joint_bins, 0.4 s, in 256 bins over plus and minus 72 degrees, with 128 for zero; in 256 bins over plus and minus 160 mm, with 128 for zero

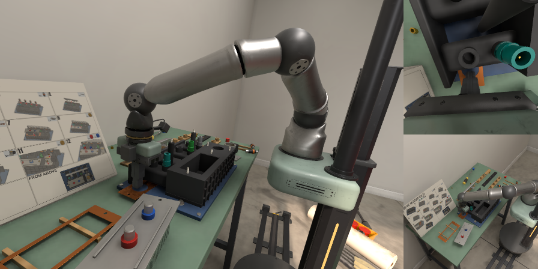R joints -77 63 -51 78 51 63 114, 454 465 31, 0 0 -100, -99 10 0, 0. Torso joints 544. Base. Camera 136 852 311, 35 -90 -26, -91 -39 12

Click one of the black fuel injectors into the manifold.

129 119 120 126 121 142 127 67 127 128 128 128
